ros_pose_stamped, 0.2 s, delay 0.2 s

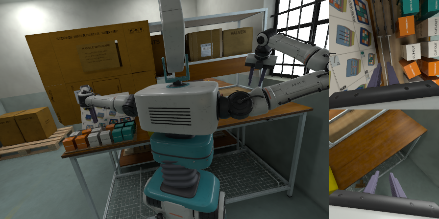R 425 -327 1209, 45 9 -89, -20 -96 -20, 38. L 244 777 1011, 0 -1 -100, -86 -51 0, 20. Base. Camera -562 -224 1430, 85 41 -33, 38 -91 -14
right_pose: {position: {x: 0.4247, y: -0.3275, z: 1.2086}, orientation: {x: -0.965, y: 0.122, z: -0.221, w: 0.075}}
right_gripper: {position: 0.0378}
left_pose: {position: {x: 0.2440, y: 0.7765, z: 1.0108}, orientation: {x: 0.869, y: -0.495, z: 0.004, w: 0.002}}
left_gripper: {position: 0.0198}
base: {forward: 0.0000, left: 0.0000, turn_left: 0.000}

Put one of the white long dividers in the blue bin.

left_pose: {position: {x: 0.2443, y: 0.7797, z: 0.9930}, orientation: {x: 0.867, y: -0.499, z: 0.001, w: -0.002}}
